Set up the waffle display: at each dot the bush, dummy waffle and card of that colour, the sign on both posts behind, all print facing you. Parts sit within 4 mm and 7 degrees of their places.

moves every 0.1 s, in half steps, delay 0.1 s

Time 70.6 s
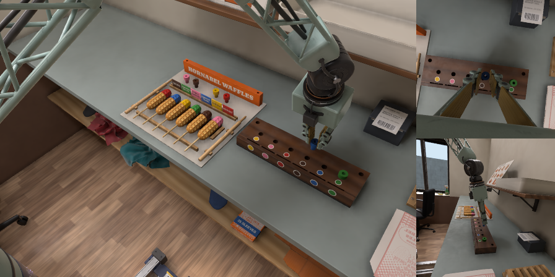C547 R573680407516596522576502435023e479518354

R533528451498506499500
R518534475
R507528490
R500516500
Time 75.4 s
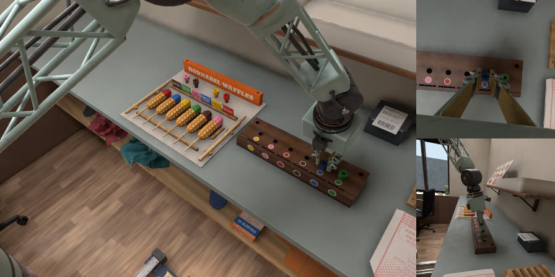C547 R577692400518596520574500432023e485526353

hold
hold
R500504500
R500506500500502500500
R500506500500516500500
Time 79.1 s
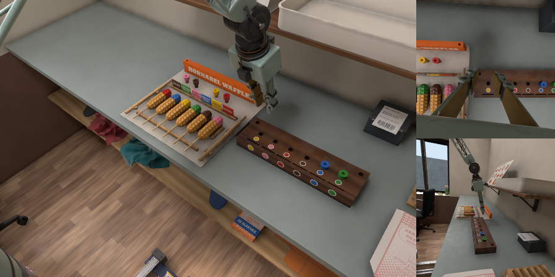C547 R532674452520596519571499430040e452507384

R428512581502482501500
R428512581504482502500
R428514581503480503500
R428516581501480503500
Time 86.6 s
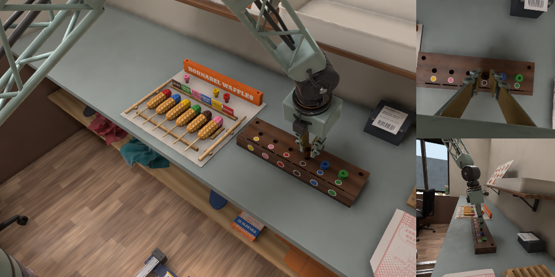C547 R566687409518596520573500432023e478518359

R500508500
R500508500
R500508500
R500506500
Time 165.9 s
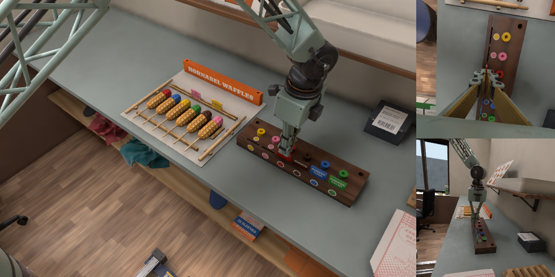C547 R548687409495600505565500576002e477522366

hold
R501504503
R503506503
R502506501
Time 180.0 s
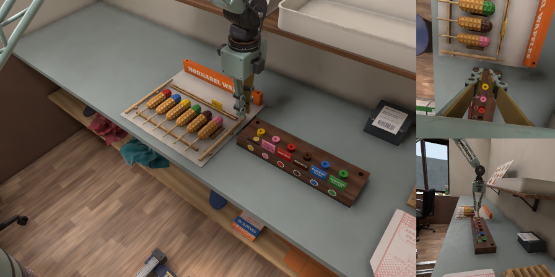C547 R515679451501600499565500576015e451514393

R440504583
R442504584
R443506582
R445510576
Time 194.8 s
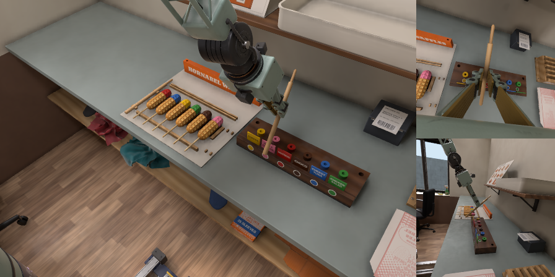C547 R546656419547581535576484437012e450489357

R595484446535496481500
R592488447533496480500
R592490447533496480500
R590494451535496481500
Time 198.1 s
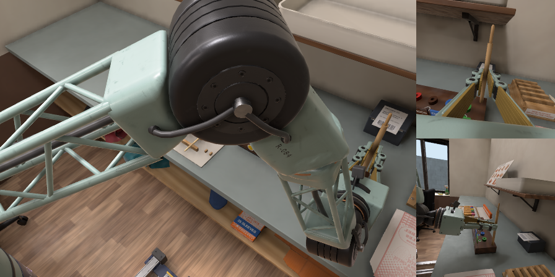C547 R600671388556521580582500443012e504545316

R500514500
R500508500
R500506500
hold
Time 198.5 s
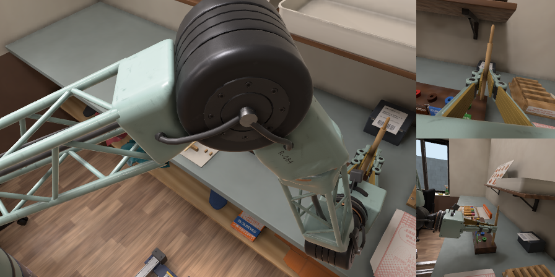C547 R600673388556521580582500443012e505547316

R500502500
hold
hold
hold
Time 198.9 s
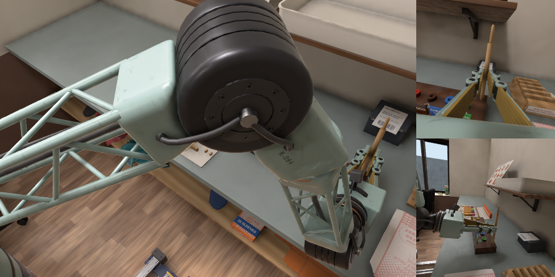C547 R600673388556521580582500443012e505547316

hold
hold
hold
hold
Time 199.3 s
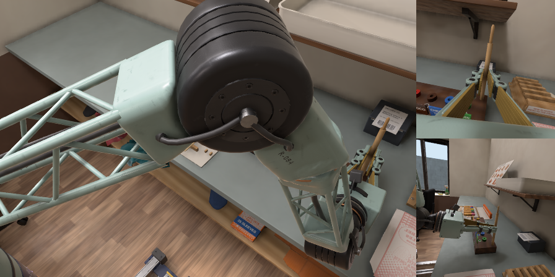C547 R600673388556521580582500443012e505547316

hold
hold
R500500500500500500513
hold
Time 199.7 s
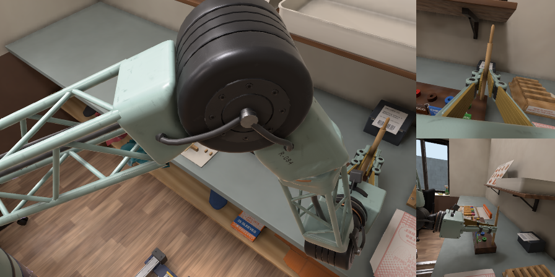C547 R600673388556521580582500443012e505547316

hold
hold
hold
hold
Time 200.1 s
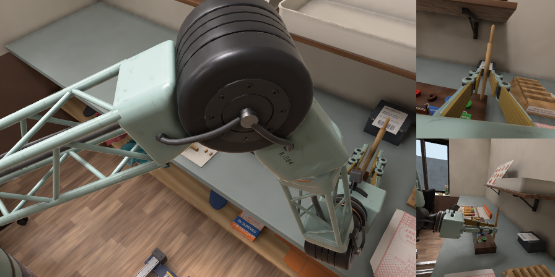C547 R600673388556521580582500443026e505547316

hold
hold
R489492482
R476484467499500502500
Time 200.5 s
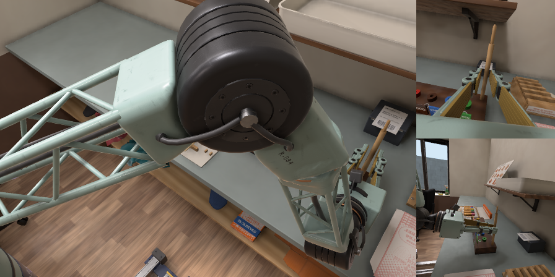C547 R599673388556521580582500443026e505547316

R463478461498502504500
R451482473497502507500
R430490503492500512500
R414496535488500517500
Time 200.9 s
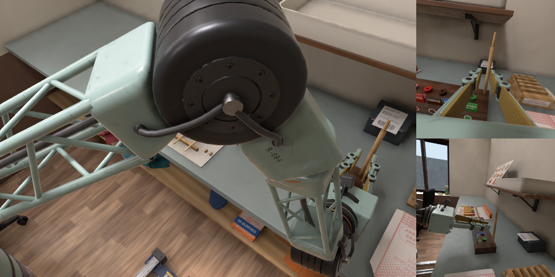C547 R588669382556526578581502441026e500536313

R405504558484500521500
R407508563479500521500
R410508567475500521500
R411510569473502521500
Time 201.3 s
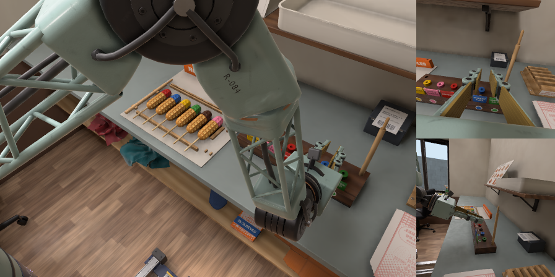C547 R569670394553543573579505439026e490521327

R411510569471502520500
R411510569472500518500
R411508569472498518500
R414510568473500516500
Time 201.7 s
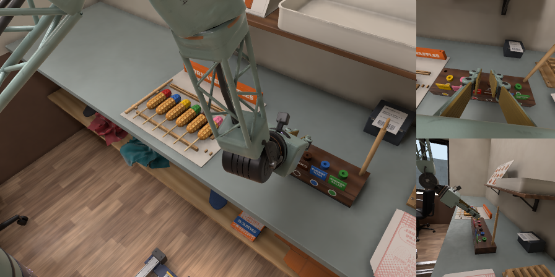C547 R550672409547562562578504438026e475508344

R414510568474500514500
R411510569474498514500
R412510568474498514500
R414508568474500513500
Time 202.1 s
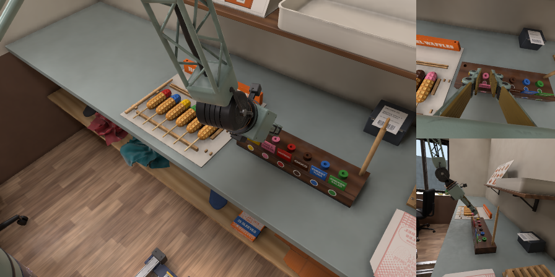C547 R532674424540577550578500437026e460500361

R415510567476500513500
R412510568476498513500
R415510567479500512500
R412510568479500512500
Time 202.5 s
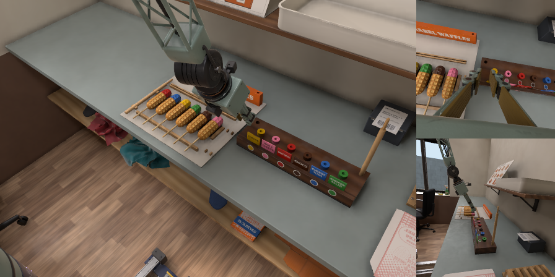C547 R516676437534586538578497438026e449497373

R413510566479500512500
R413510566481500513500
R412514568482500511500
R408516568482500511500
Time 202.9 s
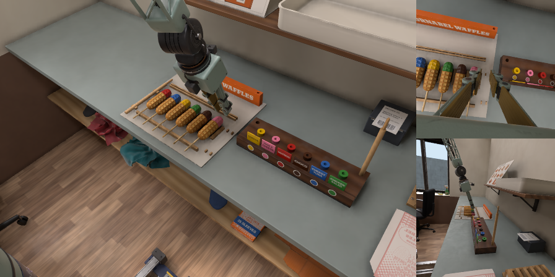C547 R496678453525594522578494438026e434497390

R408514566483502514500
R411510565484502515500
R412510568484502515500
R414510568484504515500
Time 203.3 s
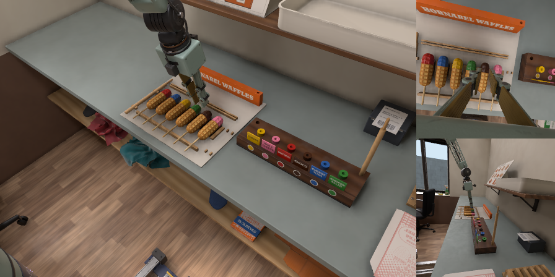C547 R477680468517598509577493437026e424501403

R415510567486504516500
R415510567487504518500
R415512567487504518500
R417512567487504518500
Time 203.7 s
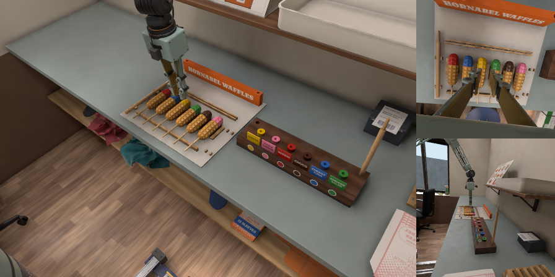C547 R458682482506600497576494435026e416510416

R415512567489504519500
R417514567491502520500
R417518566492500518500
R421522563493500516500
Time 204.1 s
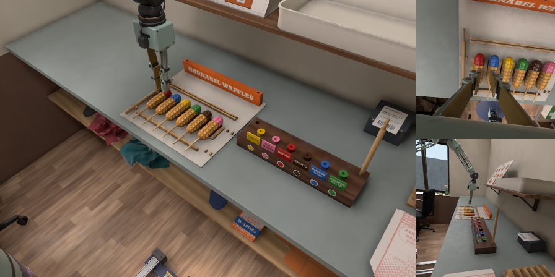C547 R442685495495599488575496434026e412518425

R434526553496498514500
R450532543498498510500
R471532524
R489530510502500505500
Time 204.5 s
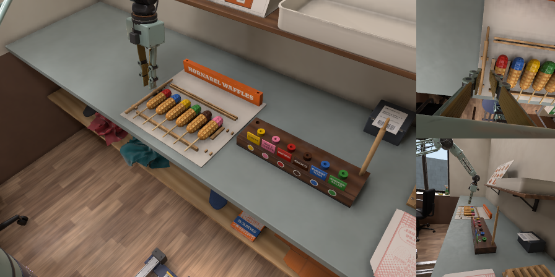C547 R428691506488598483576498435026e406532436

R498516504503500503500
hold
hold
hold
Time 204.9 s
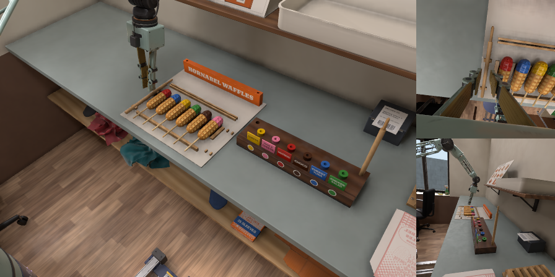C547 R428693507487598484576500435026e407534437

R503502499
hold
hold
hold
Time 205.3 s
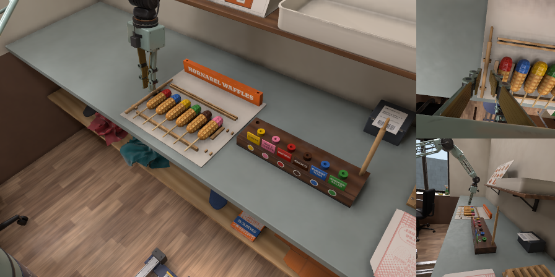C547 R428693507487598484576500435026e407533437

R502500501
hold
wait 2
R501516498
R501532498
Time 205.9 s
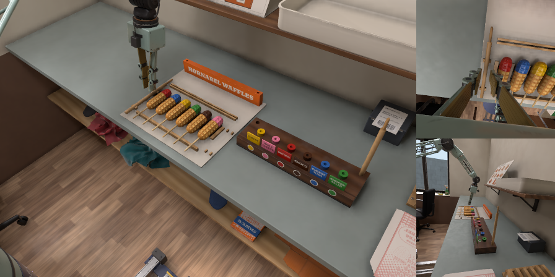C547 R428693507487598484576500435026e408534437

R500540500
R499532502
R500522500
R500514500
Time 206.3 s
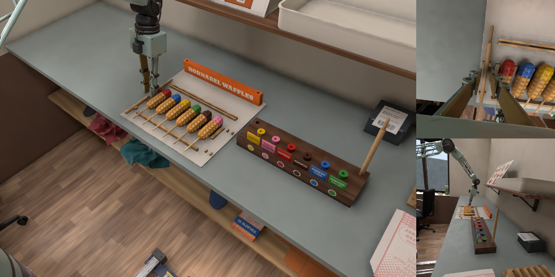C547 R428701507486598484576500435026e408539439

R500508500
hold
R498502499500500500474
hold
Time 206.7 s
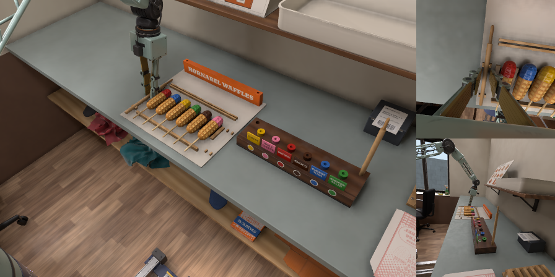C547 R428702507487598484576500435026e408539440

hold
hold
hold
hold
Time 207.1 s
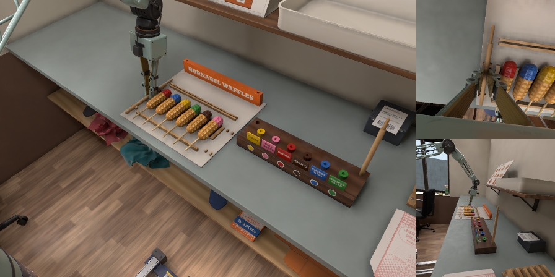C547 R428702507486598484576500435012e408539440

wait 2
R500484500
R503466499503500499500
R514444493506500496500
R526436486512498492500
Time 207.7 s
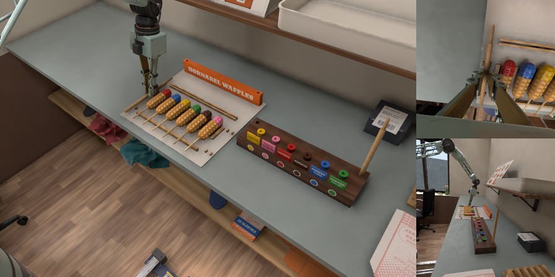C547 R429698506487598485576500435012e408533437

R543432473519496487500
R556434468525496483500
R562438465526494481500
R562446465527494479500
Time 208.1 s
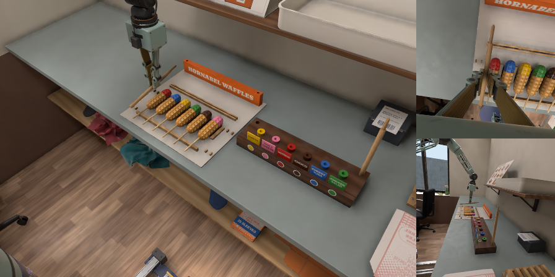C547 R437686502496600499578502437012e408517426

R565452464525494479500
R568456463525494479500
R571460460528494478500
R574464459528494478500
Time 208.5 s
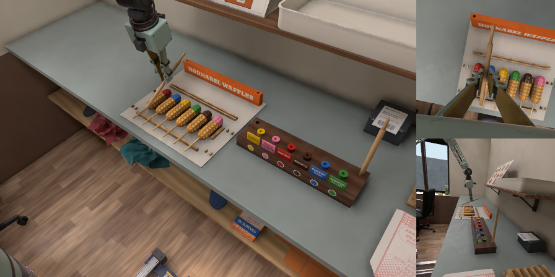C547 R453674493512597522581503442012e410497407

R577468456527496479500
R582472454527496479500
R585476453529496480500
R593474450529496480500
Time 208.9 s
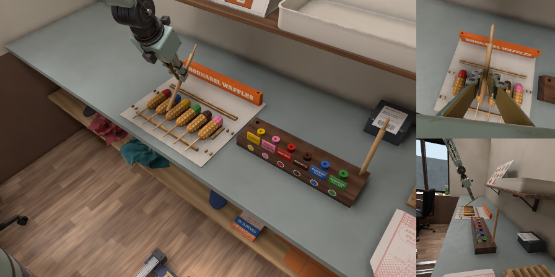C547 R469667483526587543584502446012e417491396

R590478451529500480500
R589480450530500478500
R590482451530502477500
R590484451531502479500
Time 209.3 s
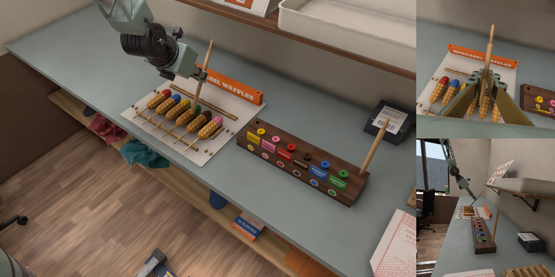C547 R488662472536571560585501448012e431493387

R589486450531502479500
R589488450531504479500
R585488453533504480500
R584490455532504477500
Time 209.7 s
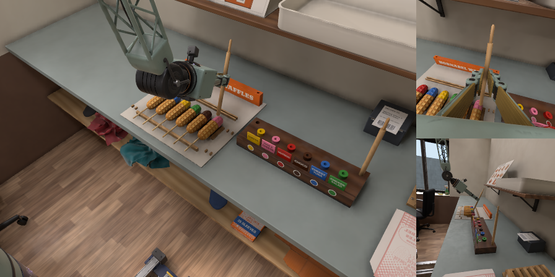C547 R506658461546550573585501447012e450502381

R585496453532504477500
R584502455531506481500
R574514459525506485500
R556526468517506488500
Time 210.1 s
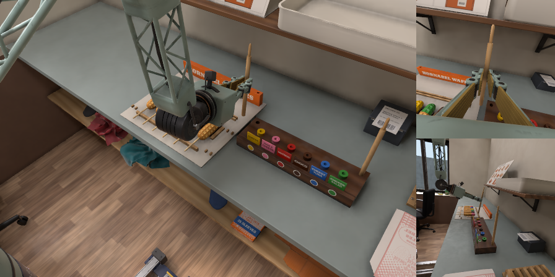C547 R523657451553528580583501445012e469518375

R534532483
R516532494503504497500
R504520500
hold
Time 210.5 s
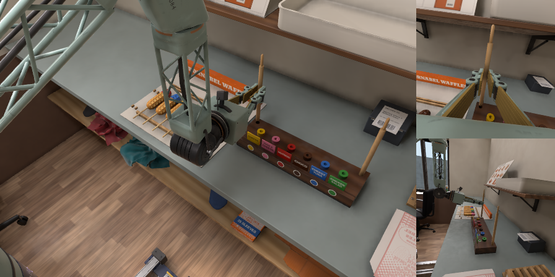C547 R529663447556521581582500443012e476528376

hold
hold
hold
hold
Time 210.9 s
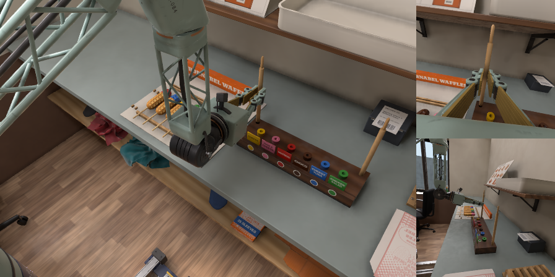C547 R529663447556521580582500443012e475528376

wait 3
R499504502
R499508502
R500510500
R500510500
